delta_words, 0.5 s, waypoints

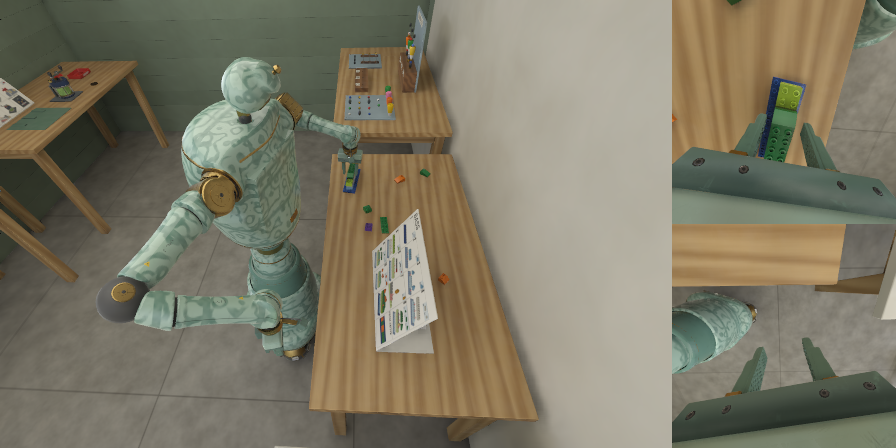R -195 909 356, 0 100 -1, 17 -1 -99, 50. L 40 991 1230, 1 100 -1, -98 1 20, 49. Base. Camera 1087, -2 74 67, 100 3 0

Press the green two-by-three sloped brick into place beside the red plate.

R right 0 L right 6 up 74 away 67 ccw 18 B500500500
